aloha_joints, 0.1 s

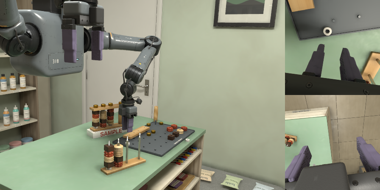R joints -30 147 25 79 -81 49 111, 511 -428 515, 0 0 -100, 0 -100 0, 94. L joints 90 45 -125 130 -62 -22 55, 292 212 106, 0 0 -100, 91 -42 0, 33. Torso joints 660. Base. Camera 926 -977 563, -41 89 -20, 90 43 4
[1.565, 0.785, -2.181, 2.273, -1.076, -0.382, 0.958, 0.35, -0.520, 2.559, 0.435, 1.376, -1.409, 0.863, 1.937, 1.00, 0.660, 0.000, 0.000, 0.000]

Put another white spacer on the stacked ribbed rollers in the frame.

[1.450, 0.861, -2.166, 2.216, -1.034, -0.460, 0.818, 0.35, -0.520, 2.562, 0.434, 1.373, -1.411, 0.865, 1.934, 1.00, 0.659, 0.000, 0.000, 0.000]
